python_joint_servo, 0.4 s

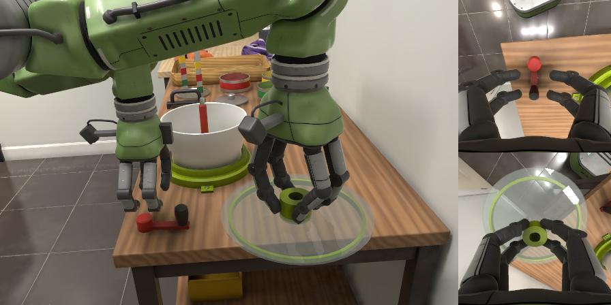R joints 15 28 44 29 135 126 0, 620 -346 135, 0 0 -100, -50 86 0, 16, tips 19 -15 146, 18 16 146, -18 18 146, -18 -17 146. L joints -42 22 18 63 133 130 65, 457 -146 56, 0 0 -100, 35 94 0, 41, tips 19 29 131, 18 -28 131, -18 -29 131, -18 28 131. Torso joints 744. Base. Camera 430 -721 410, 25 86 -44, 95 -30 -5
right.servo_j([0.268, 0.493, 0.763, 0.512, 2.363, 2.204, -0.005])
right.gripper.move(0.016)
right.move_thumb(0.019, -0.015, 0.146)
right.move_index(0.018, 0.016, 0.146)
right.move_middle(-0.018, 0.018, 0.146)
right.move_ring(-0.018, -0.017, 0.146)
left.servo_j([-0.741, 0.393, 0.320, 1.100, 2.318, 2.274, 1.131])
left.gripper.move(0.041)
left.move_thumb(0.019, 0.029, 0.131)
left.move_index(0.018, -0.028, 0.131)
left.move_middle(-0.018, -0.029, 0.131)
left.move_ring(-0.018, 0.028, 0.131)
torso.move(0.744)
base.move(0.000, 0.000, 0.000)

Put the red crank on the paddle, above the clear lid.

right.servo_j([0.267, 0.492, 0.764, 0.512, 2.362, 2.206, -0.005])
right.gripper.move(0.001)
right.move_thumb(0.018, -0.001, 0.140)
right.move_index(0.019, -0.002, 0.138)
right.move_middle(-0.017, 0.000, 0.139)
right.move_ring(-0.017, -0.001, 0.140)
left.servo_j([-0.743, 0.425, 0.228, 1.062, 2.414, 2.119, 1.246])
left.move_index(0.018, -0.029, 0.131)
